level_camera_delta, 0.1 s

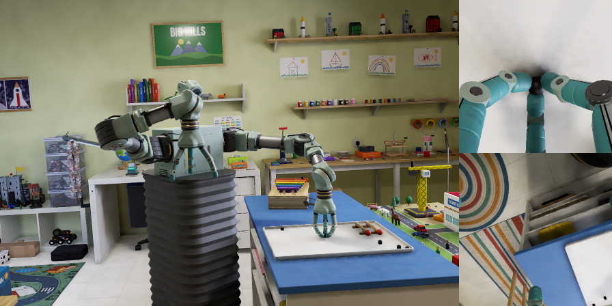R -136 226 1442, 0 100 0, 77 0 64, 142, tips 0 -82 147, 71 41 147, -71 41 147. L 363 537 1691, 0 100 0, 27 0 96, 11, tips 0 15 146, 12 -6 146, -11 -6 146. Base. Camera 557, -1 11 99, 100 5 0

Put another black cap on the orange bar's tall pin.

R500500500500500500500 L501491548500500500489t500494497i493504496m507504496 B500500500
